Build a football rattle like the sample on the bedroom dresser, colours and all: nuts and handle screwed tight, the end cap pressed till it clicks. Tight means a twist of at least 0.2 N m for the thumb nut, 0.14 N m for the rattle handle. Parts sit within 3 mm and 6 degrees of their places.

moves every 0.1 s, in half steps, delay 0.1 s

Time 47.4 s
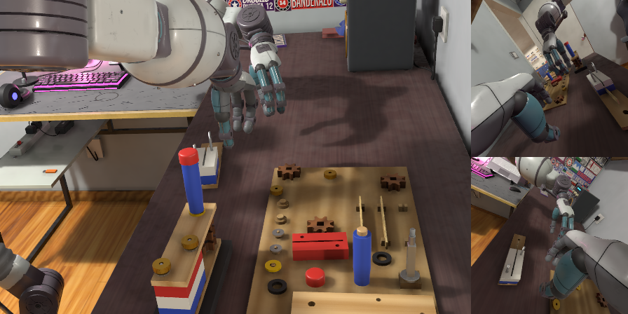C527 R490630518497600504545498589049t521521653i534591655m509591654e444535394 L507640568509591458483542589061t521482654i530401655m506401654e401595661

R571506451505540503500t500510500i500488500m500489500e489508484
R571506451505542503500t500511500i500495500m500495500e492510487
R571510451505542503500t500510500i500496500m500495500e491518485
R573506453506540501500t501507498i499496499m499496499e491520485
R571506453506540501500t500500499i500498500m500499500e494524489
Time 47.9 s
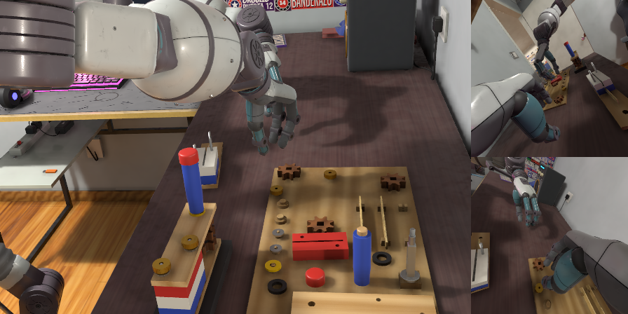C527 R508631507495599510573497568021t521536654i534578655m509578654e441538389 L507640568509591458483542589061t521482654i530401655m506401654e401596661

R569510452506540501500t500501500m500500501e494524489
R571504453506540499500t500508498i500497499m500497499e497520494
R571506451506540499500t500499501i500501500m500500501
R571508453506542499500t500500501i500501500m500501500
R569508454506542499500m500502501
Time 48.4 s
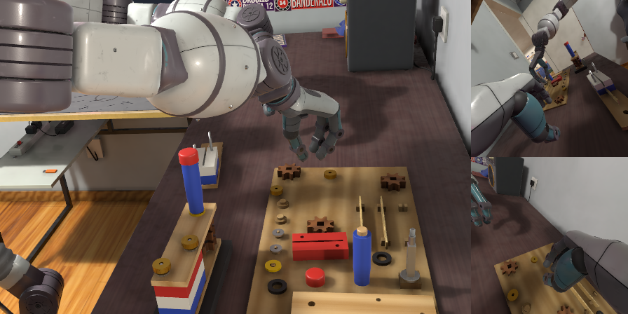C527 R526632495498598517592495539011t522543652i533574654m509574654e440543387 L507639568509591458483542589061t521482654i530401655m506401654e401595661

R569508454506540497500m500501500e505522505
R569506454506540497500e505520505
R570506456506540497500e510522512
R568510456506540497500e510526512
R562518461505536495500e511526514
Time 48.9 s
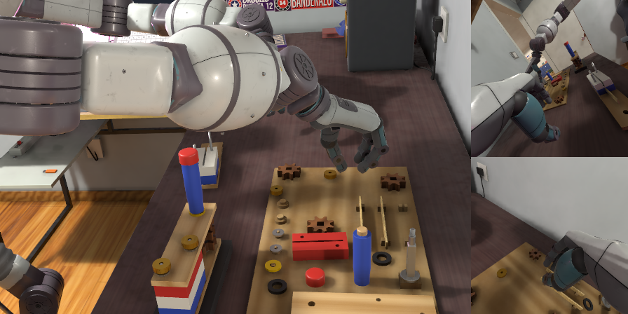C527 R544634484505597523600494504016t521540654i534576654m509576655e441549388 L507640568509591458483542589061t521482654i530402655m506401654e401595661

R551532467503530495500
R533542480502518498500
R517546491500510498500
R504544497
R500534502e503516508
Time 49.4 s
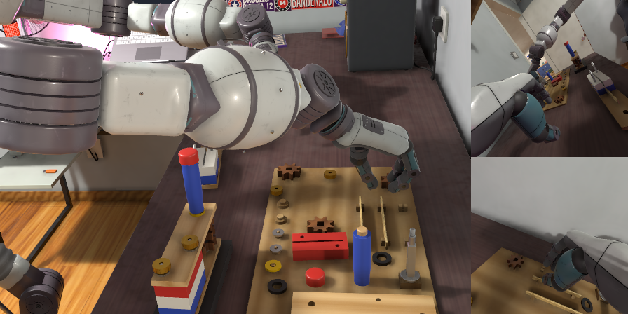C527 R556642476512596524598493482016t522540654i534576654m509576655e444556392 L507639568509591458483542589061t521482654i530401655m506401654e401595661

R500520502
hold
hold
hold
hold
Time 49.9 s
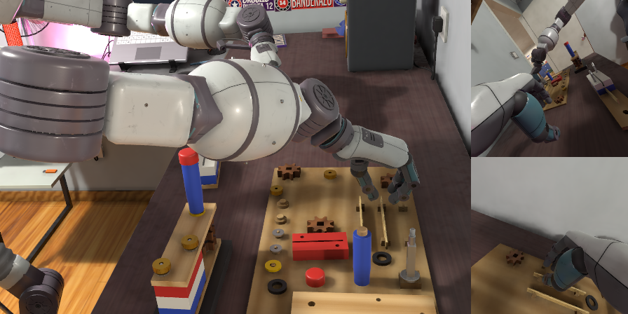C527 R556647477512596524598492482016t522540654i534576654m509576655e444558393 L507640568509591458483542589061t521482654i530401655m506401654e401595661

R498516498502500502500
R496534499
R498540498
R500530500
R500514500
hold
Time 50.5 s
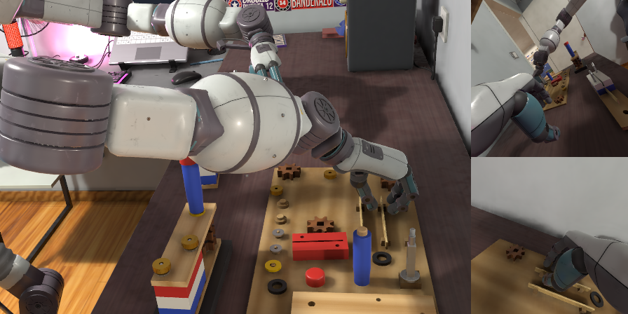C527 R555653476512596525598493482016t522540654i534576654m509576655e444562394 L507640568509591458483542589061t521482654i530401655m506401654e401595661

hold
R500500500
hold
Rt500505500i500497501m500496500
Rt500507500i500496501m500495500
Ri500495500m500495500
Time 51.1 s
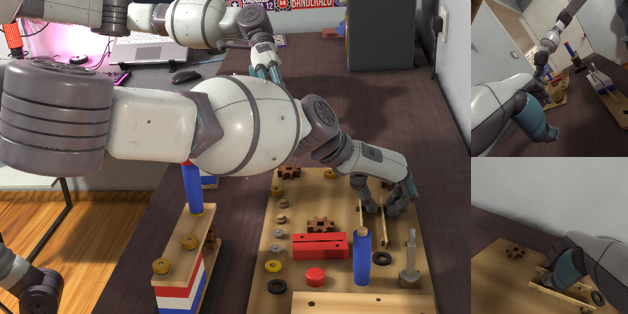C527 R555654476512596525598493482015t522540654i534576655m509576655e444563394 L507640568509591458483542589061t521482654i530401655m506401654e401595661

Rt500506499i500493499m500494499
Rt500506500i500493500m500494500
Rt500505500i500494500m500495500
Rt500501499i500500499m500500499
Rt500505497i499499498m500499498
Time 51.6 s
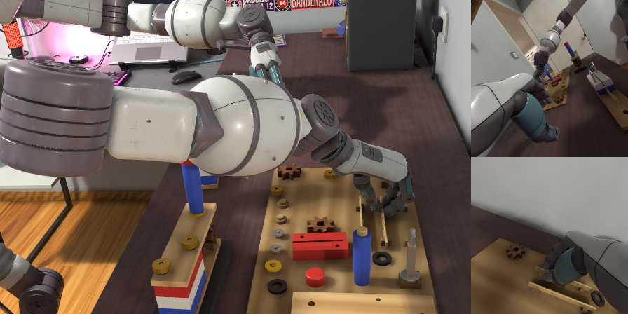C527 R555653476512596525598493482000t522548654i534568656m509568655e444563394 L507639568509591458483542589061t521482654i530401655m506401654e401595661

Rt501509496i499498498m499497498
Rt501508497
hold
R500498500i499496499
R500490500m500497498
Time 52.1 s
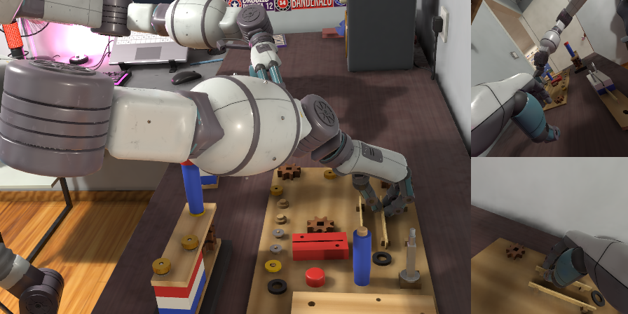C527 R555654476512596525598493482000t522549653i534568654m509568654e444563394 L507640568509591458483542589061t521482654i530401655m506401654e401595661

R500478500e502482498
R496458503e499470494
R488442510e496464490
R460440537e494470489
R428454565498498502500e497480492
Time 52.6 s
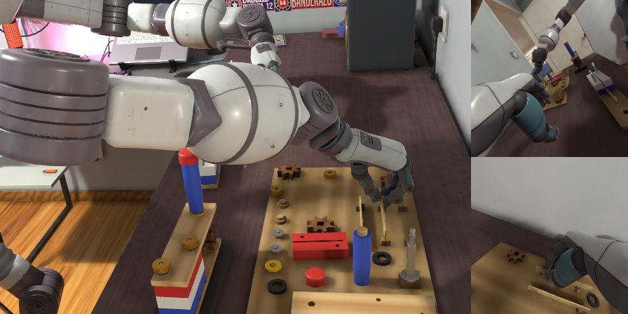C527 R554646477512596525598492482000t522549653i533568655m509568654e444558392 L507639568509591458483543589061t521482654i530401655m506401654e401595661

R409468583498496502500e497488494
R405474585498494500500e500490498
R403478586500494500500e505492507
R403478587500496502500e511492514
R403476587500496502500e516492522
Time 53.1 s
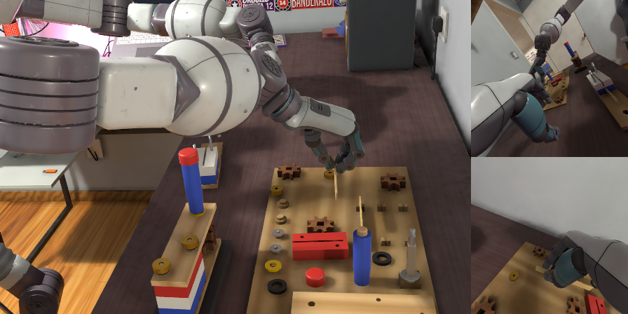C527 R533638495512596524598492485000t522549653i533568655m509568654e443555391 L507640568509591458483543589061t521482654i530401655m506401654e401595661

R403478587498494502500e519494527
R401480588e521498531
R404476589500496502500e525496538
R401480588500496502500e531492550
R403478587498494502500
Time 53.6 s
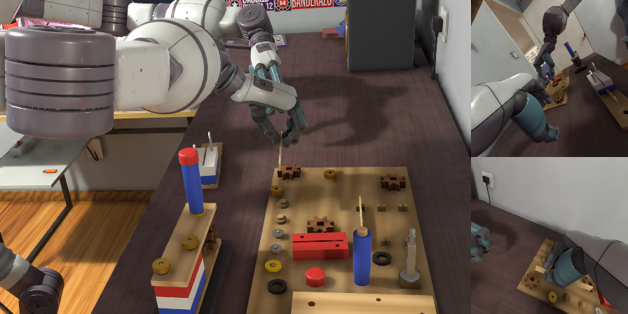C527 R509632517510596525599492488000t522549653i533568655m509568654e448554398 L507639568509591458483542589061t521482654i530402655m506401654e401595661

R403478587
R404476589498496502500e536496571
R403478587500496502500e536494579
R405482585500494500500e535496583
R415504575e530512580
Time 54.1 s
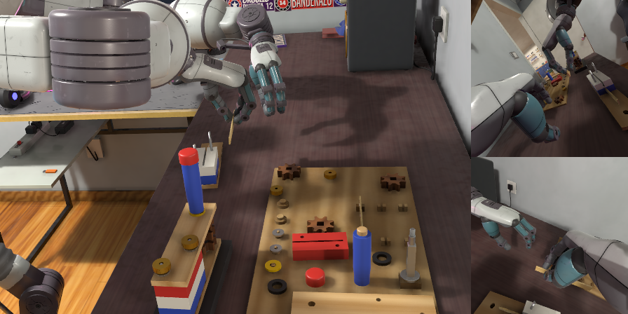C527 R485626538509596525599493491000t522549653i533568655m509568654e456552414 L507639568509591458483542589061t521482654i530401655m506401654e401595661

R433528560498496502500e523526575
R461554535e514536544
R484566515e504546524
R498568500e499542506
R502556498e497536505
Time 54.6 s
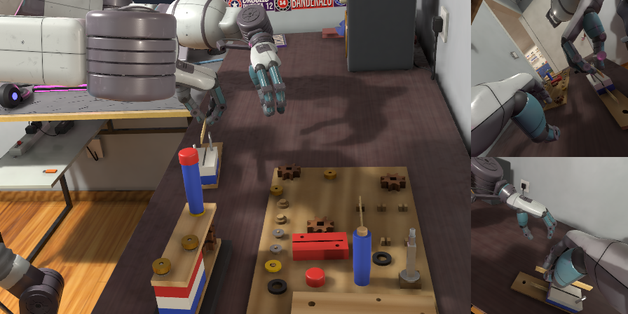C527 R470632550508597524600493494000t522549653i533568655m509568654e461559429 L507640569509591458483543589061t521482654i530402655m506401654e401595661

R500534498e498522500
Re500506498
R500500500
R500500500
hold
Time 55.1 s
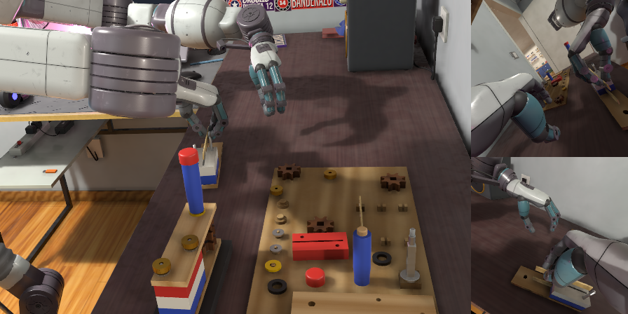C527 R470641550508597524600494494000t522549653i533568655m509568654e460563429 L507639568509591458483542589061t521482654i530401655m506401654e401595661

hold
hold
R496508503503500495500
R492514503507500491500
R492518501t500506498
R496516501503500495500
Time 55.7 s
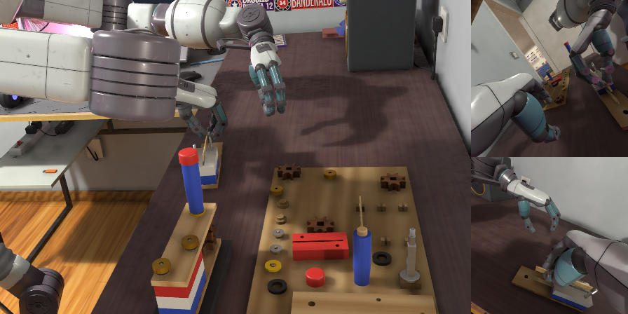C527 R470643551510596526599491494000t522549653i533568655m509568654e460566429 L507640568509591458483542589061t521482654i530401655m506401654e401595661

R500518500
R500522500
R500520498e498506502
R499514496
R501506496
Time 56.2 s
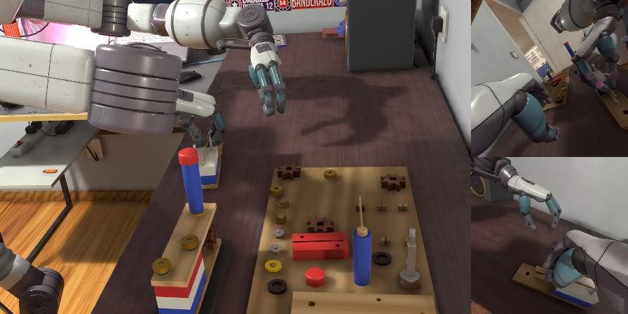C527 R469648551512595528599489493000t521549653i533568654m509568654e459570429 L507640568509591458483542589061t521482654i530401655m506401654e401595661

hold
hold
R500500500
hold
hold
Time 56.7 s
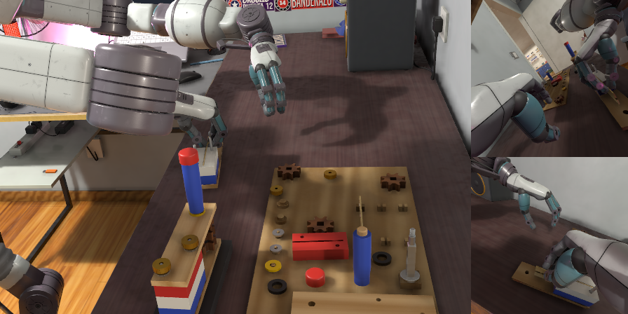C527 R470648550512595528599489494000t521549653i533568654m509568654e459570429 L507639568509591458483542589061t521482654i530401655m506401654e401595661

Rt500503499i500498499m500499499
Rt500499500i500499500m500499500
Ri500501500m500501500
hold
Rt500499500i500502500m500502500
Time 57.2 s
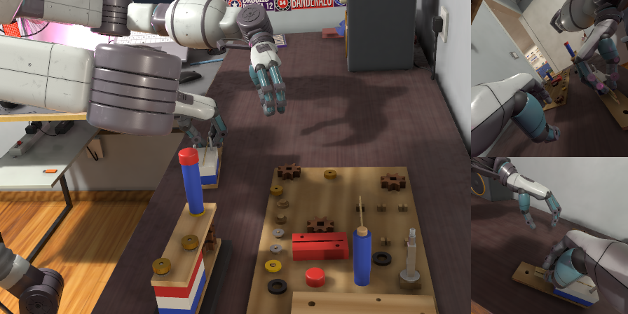C527 R470648550512595528599489493001t521547653i534568655m509568654e459570429 L507639568509591458483542589061t521482654i530401655m506401654e401595661

R500496500i500502500m500502500
R500478500t500495500i500505500m500505500
R502456498t500491500i500509500m500508500
R506432489498492500500t500488500i500511500m500511500e500446476
R512420476496480503500t500487500i500512500m500512500e493422446
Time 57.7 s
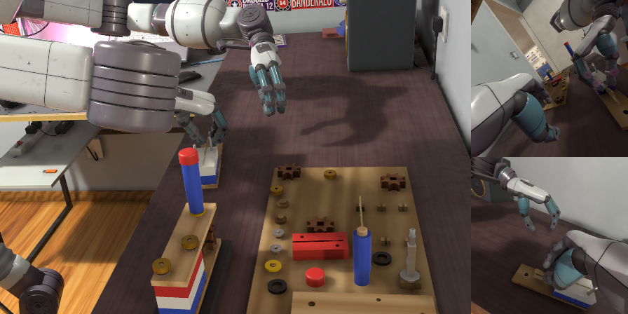C527 R470644550512595528599489493011t521543653i534574654m509574654e459568428 L507640568509591458483543589061t521482654i530401655m506401654e401595661

R528426453496456503500t500488500i500512500m500512500e470406398
R541450428494436503500t500488500i500512500m500512501e446408361
R550476410494422501500t500488500i500512500m500512501e429414356
R551492408494420501500t500488500i500511500m500512500e432412384
R544500424496432501500t500488500i500511500m500512500e449412428
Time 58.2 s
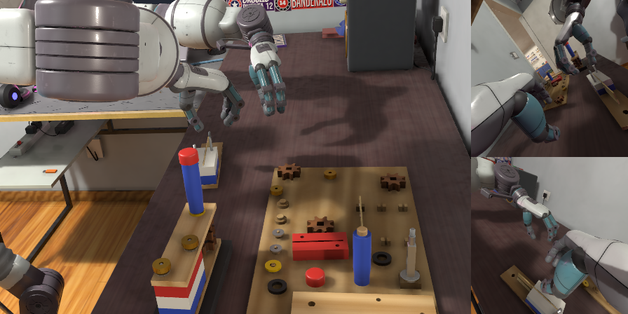C527 R475631540503597525596490526044t521526653i534590654m509590654e451547404 L507639569509590458483543589061t521482654i530401655m506401654e401595661

R535502441498446500500t500488500i500511500m500511500e468416467
R528502453498454500500t501488500i500512500m500511500e484406501
R527504455496458501500t501488500i500512500m500511500e492394526 Le500498500
R522504462498466500500t500488500i500511500m500511500e499396541
R522500472498476500500t500490500i500509500m500509500e500422536
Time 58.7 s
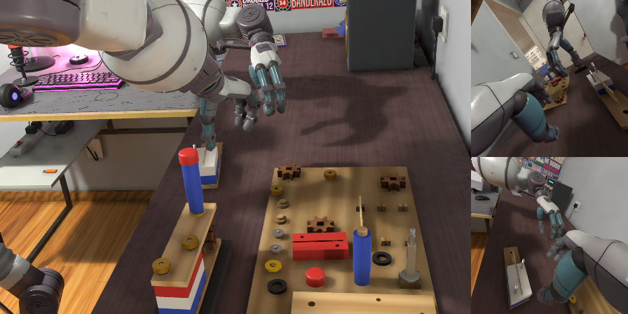C527 R484631522491598519567492574083t521506653i534610655m509610654e444525397 L507640569509591458483542589061t521482654i530402655m506401654e401596661

R519502479498482498500t500494500m500506500e498498498
R515502479498482500500e491560459
R510504476498482500500e487578445
R510500476500480500500
R509504480498480498500
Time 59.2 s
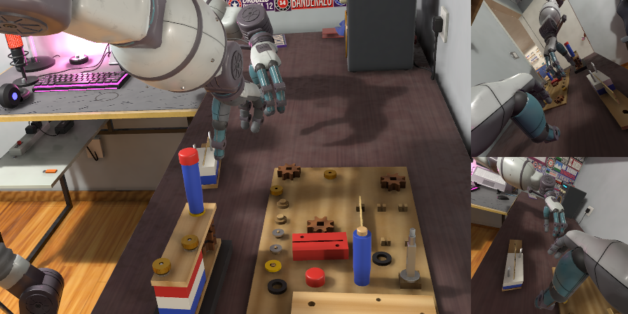C527 R488631516488598515552493585102t521497653i534619655m509619655e442525394 L507639569509590458483543589061t521482654i530401655m506401654e401595661

R511500484500480498500e489564469
R513502482498480498500e489564473
R519506466498472500500
R526504451498458498500
R531506442499448496500
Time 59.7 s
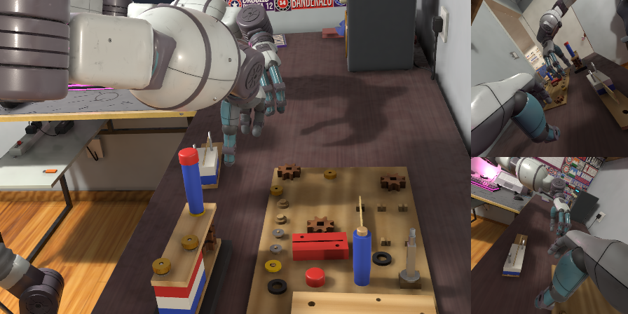C527 R491632510487599511535494593102t521497653i534619655m509619655e440541387 L507639569509590458483543589061t521482654i530401655m506401654e401595661

R537506433499436494500e505556505
R543508422497424494500e521542527
R548508413497416494500e531530541
R550508410497414492500e537522550
R551508408497414492500e538514556
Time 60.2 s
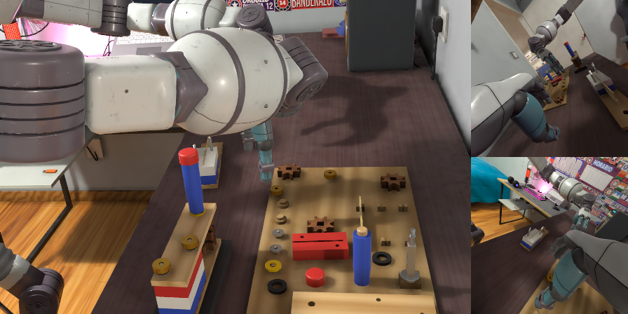C527 R501633492489599503478495597102t521497653i534619655m509619655e441555388 L507639568509591459483542589061t521482654i530402655m506401654e401595661

R549508408497414492500e541506562
R549508406499414492500e539500560
R549508406499414492500e539488562
R551508406499416492500e537484561
R550510410499418494500e530488556
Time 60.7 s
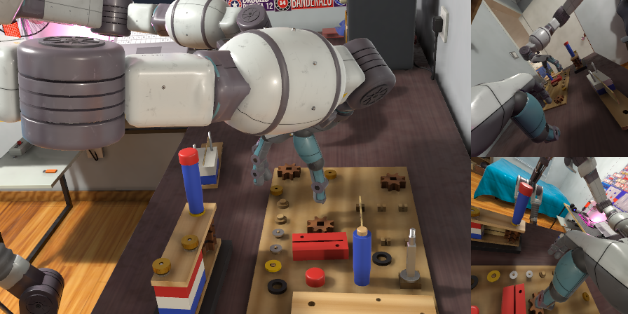C527 R513635468496600500418497557102t521497653i534619655m509619655e449558401 L507640568509591459483542589061t521482654i530402655m506401654e401595661

R540528426499432496500e522504545
R528548449497452496500e516514536
R515556471495474497500e510518525
R508550488e507518519
R502532498
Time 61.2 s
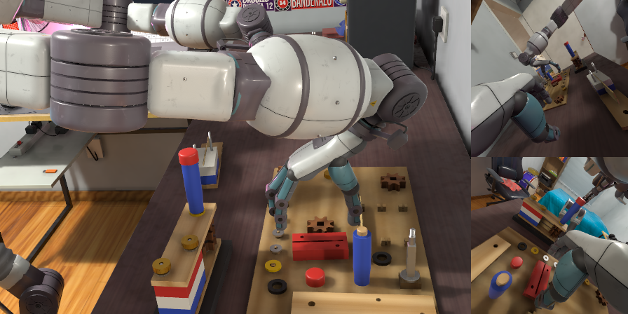C527 R522643453499600502401499510102t521497653i534619655m509619655e454559411 L507639568509591458483542589061t521482654i530401655m506401654e401595661

R500514500
R500502500
hold
hold
R501518504500500498500
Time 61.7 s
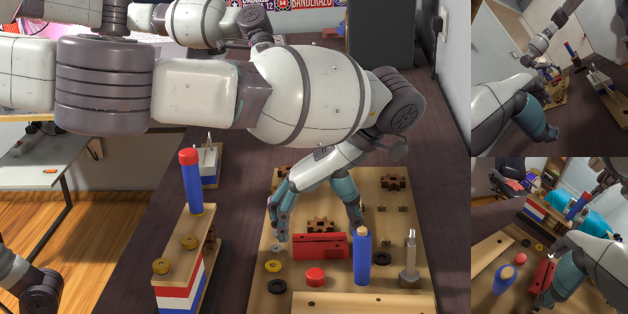C527 R522648452500600500400500509102t521497653i534619655m509619655e454561412 L507639568509591458483542589061t521482654i530401655m506401654e401595661

R501534506
R501538506500500498500
R503528504
hold
R498506500
